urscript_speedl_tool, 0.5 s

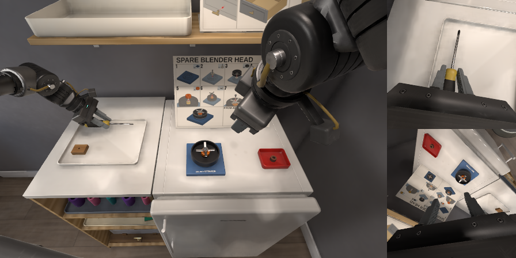R 109 246 274, -1 87 50, -63 38 -68, 60. L -371 542 550, 50 86 13, 2 14 -99, 26. Base. Head 12 46. Camera 589, 0 73 69, 100 0 0

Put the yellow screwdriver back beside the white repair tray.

speedl(in_tool([0.000, 0.000, 0.000, 0.00, 0.00, 0.00]), a=5) # right
rq_move(116) # right
speedl(in_tool([-0.008, 0.001, 0.012, -0.09, -0.01, -0.05]), a=5) # left
rq_move(255) # left
set_base([0.000, 0.000, 0.000])
set_head([0.00, 0.00])
